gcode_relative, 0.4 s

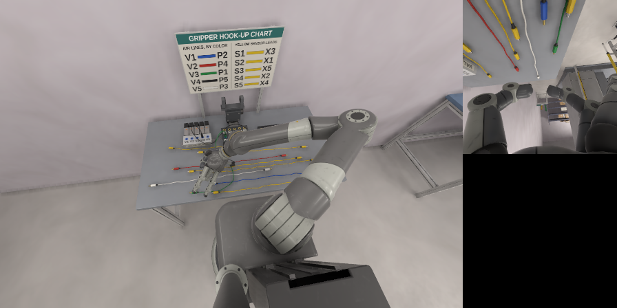R 388 243 999, -2 69 -72, -99 11 13, 24, tips 0 -25 158, 30 125 157, 0 23 160, -30 125 157. Base. Camera 7 146 1763, 51 -8 -86, -15 -99 0

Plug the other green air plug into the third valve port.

G91 G1 X-40.2 Y33.2 Z-52.4 A0.1 B0.6 C1.2 S24.3
